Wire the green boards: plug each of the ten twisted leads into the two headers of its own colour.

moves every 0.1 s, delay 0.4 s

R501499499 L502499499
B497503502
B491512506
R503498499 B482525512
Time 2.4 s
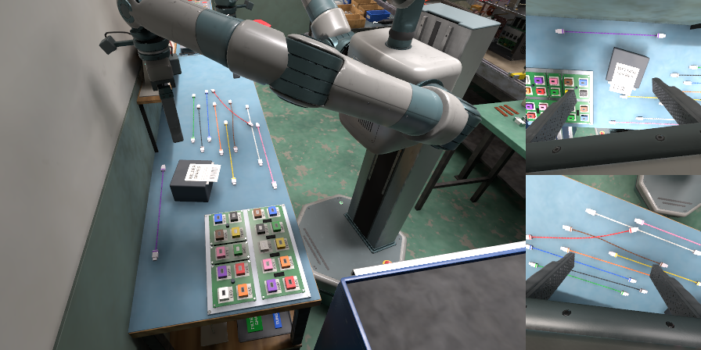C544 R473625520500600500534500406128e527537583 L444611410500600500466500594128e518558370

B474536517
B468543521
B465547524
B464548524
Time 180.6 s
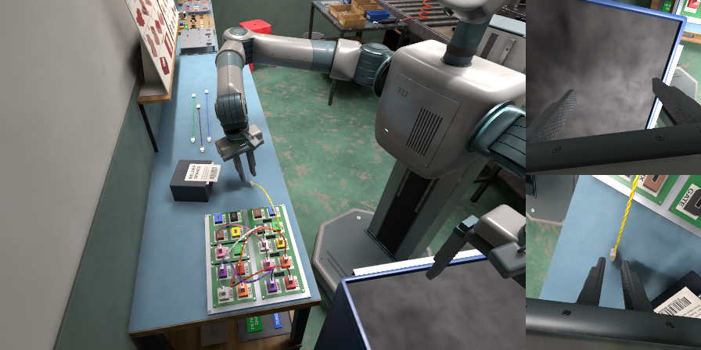C544 R490673422511599511412515455027e483598499 L576619295500600500455500589128e653577270

hold
R500500501
R500500501500500500473
hold
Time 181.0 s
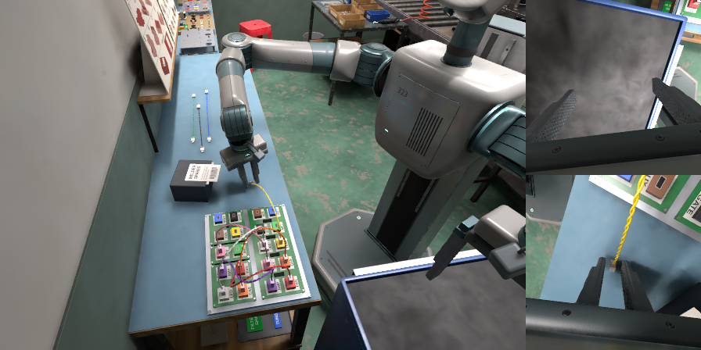C544 R491677421511599513411515456027e483600497 L576619295500600500455500589128e653577270

hold
hold
hold
hold
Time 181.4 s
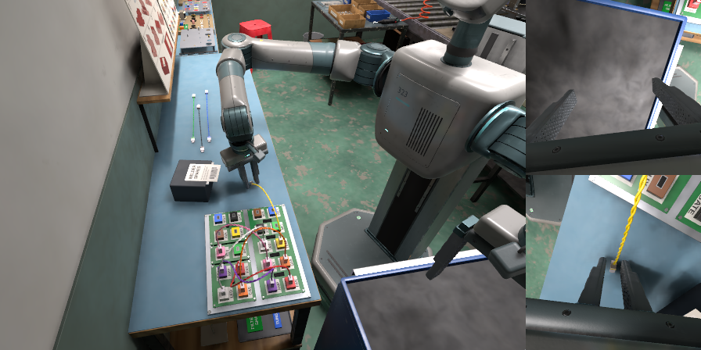C544 R491678421511599513411515456008e483600497 L576619295500600500455500589128e653577270

R501494500
R500489499499501500500
R498482492496502499500
R496479484493504497500
R492478470488507496500e500496497
R490481459485510494500e500499497
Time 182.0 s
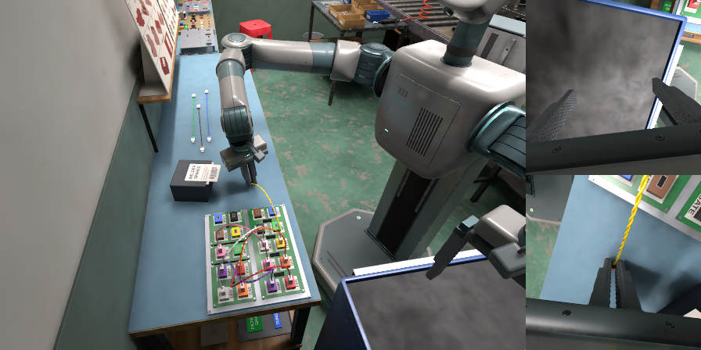C544 R491677421511599513411515456008e483599497 L576619295500600500455500589128e653577270

R488483450482512494500
R488484447480513493500
R488484447479513493500
R489486449479513493500
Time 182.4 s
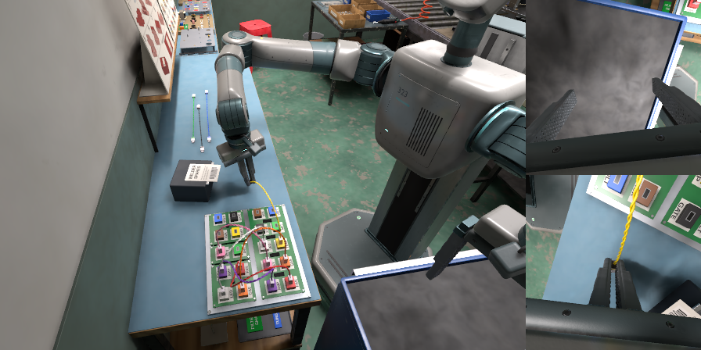C544 R489670414514599503409514460008e483598497 L576619295500600500455500589128e653577270

R490489453479513494500
R491493457480513494500
R491496460480512494500
R492498463481511494500
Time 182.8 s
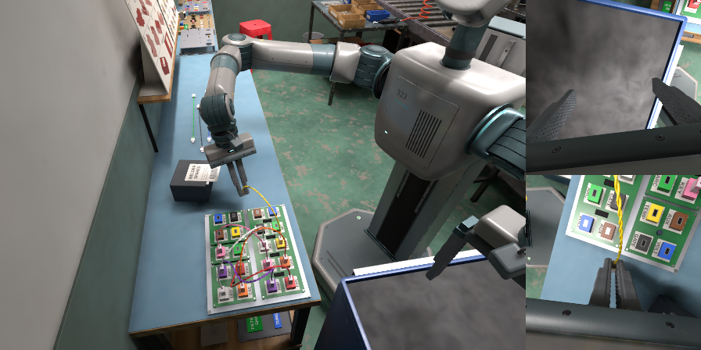C544 R485665396521595479405514471008e482601495 L576619295500600500455500589128e653578271

R494503469485509495500
R497508476489507496500
R500511484
R502510491
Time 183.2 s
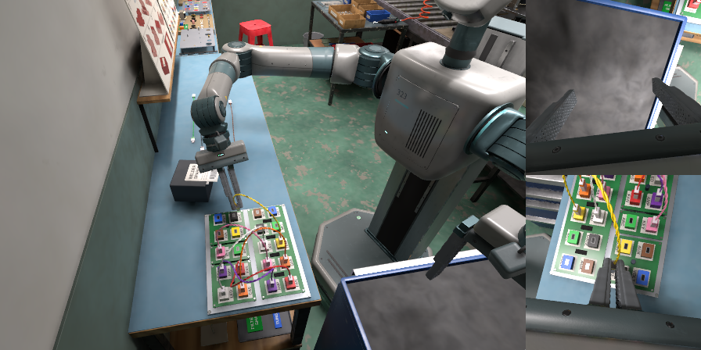C544 R481663381522586455403515481008e482608496 L576619295500600500455500589128e653578270

R502506496
hold
hold
hold
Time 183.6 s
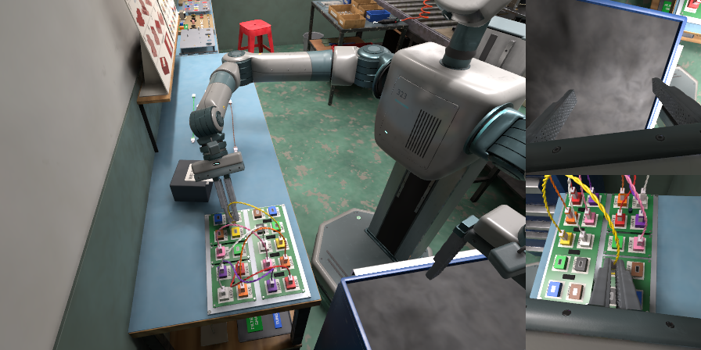C544 R480666373522579443402517487008e483614495 L576619295500600500455500589128e653578270

R501502501
R501505501499500501500
R501507501
R500507501
R499505498500500500500
